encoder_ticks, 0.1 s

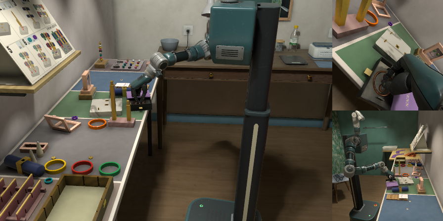R joints 21 48 -49 115 25 -59 32, 466 -126 38, 1 -4 -100, 92 39 0, 0, tips 15 39 124, 16 54 126, 6 44 71, -10 41 63, -21 39 57. Torso joints 767. Base. Camera -13 1354 707, 20 -88 -42, -97 -22 0
2285,2594,1488,3355,2335,1379,2416,0,15,39,124,16,54,126,6,44,71,-10,41,63,-21,39,57,767,0,0,2048

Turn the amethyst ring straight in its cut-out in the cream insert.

2286,2605,1496,3348,2375,1404,2408,0,15,43,123,16,51,125,6,44,71,-10,41,63,-21,39,57,767,0,0,2048
